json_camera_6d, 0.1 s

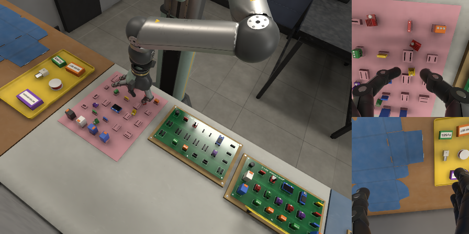R -668 -461 658, -13 53 84, 82 54 -21, 126, tips 0 -75 145, 23 74 147, 0 74 147, -23 74 147. L -146 -78 805, -19 50 84, 83 54 -13, 29, tips 0 24 145, 23 -102 129, 0 -22 146, -23 -102 129. Base. Camera 728, 13 -53 -84
{"right": {"position": [-0.668, -0.461, 0.658], "rotation": [0.563, -0.656, 0.504, 0.816, 0.538, -0.212], "gripper": 0.126, "thumb": [0.000, -0.075, 0.145], "index": [0.023, 0.074, 0.147], "middle": [0.000, 0.074, 0.147], "ring": [-0.023, 0.074, 0.147]}, "left": {"position": [-0.146, -0.078, 0.805], "rotation": [0.521, -0.678, 0.519, 0.832, 0.539, -0.131], "gripper": 0.029, "thumb": [0.000, 0.024, 0.145], "index": [0.023, -0.102, 0.129], "middle": [0.000, -0.022, 0.146], "ring": [-0.023, -0.102, 0.129]}, "base": [0.000, 0.000, 0.000]}

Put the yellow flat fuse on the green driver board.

{"right": {"position": [-0.669, -0.461, 0.659], "rotation": [0.562, -0.656, 0.503, 0.816, 0.537, -0.213], "gripper": 0.126, "thumb": [0.000, -0.075, 0.145], "index": [0.023, 0.074, 0.147], "middle": [0.000, 0.074, 0.147], "ring": [-0.023, 0.074, 0.147]}, "left": {"position": [-0.183, -0.100, 0.818], "rotation": [0.521, -0.679, 0.518, 0.833, 0.538, -0.132], "gripper": 0.028, "thumb": [0.000, 0.025, 0.145], "index": [0.023, -0.103, 0.129], "middle": [0.000, -0.023, 0.146], "ring": [-0.023, -0.102, 0.129]}, "base": [0.000, 0.000, 0.000]}
